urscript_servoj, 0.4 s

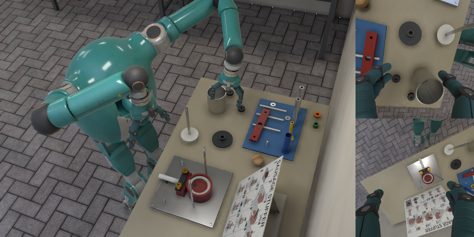R joints 137 62 -84 87 126 -106 -32, 423 -147 451, 0 0 -100, 0 100 0, 126, tips 0 -75 146, 12 74 147, -12 74 147. L joints 94 98 -88 124 -73 70 -108, 355 315 152, -5 -17 -98, -86 -49 13, 97, tips 0 58 146, 12 -56 147, -12 -56 147. Torso joints 467. Base. Camera 1116 -582 1463, -50 40 -77, 71 70 -10
servoj([2.3846, 1.0812, -1.4736, 1.5254, 2.2021, -1.8489, -0.5502]) # right
rq_move(0) # right
set_thumb([0.000, -0.075, 0.146]) # right
set_index([0.012, 0.074, 0.147]) # right
set_middle([-0.012, 0.074, 0.147]) # right
servoj([1.6456, 1.7172, -1.5334, 2.1666, -1.2672, 1.2140, -1.8876]) # left
rq_move(59) # left
set_thumb([0.000, 0.058, 0.146]) # left
set_index([0.012, -0.056, 0.147]) # left
set_middle([-0.012, -0.056, 0.147]) # left
set_torso([0.467])
set_base([0.000, 0.000, 0.0000])

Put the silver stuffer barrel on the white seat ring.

servoj([2.3779, 1.0801, -1.4762, 1.5154, 2.1962, -1.8481, -0.5615]) # right
servoj([1.6458, 1.7044, -1.5337, 2.1565, -1.2672, 1.2163, -1.8852]) # left
set_base([-0.047, 0.008, 0.1269])
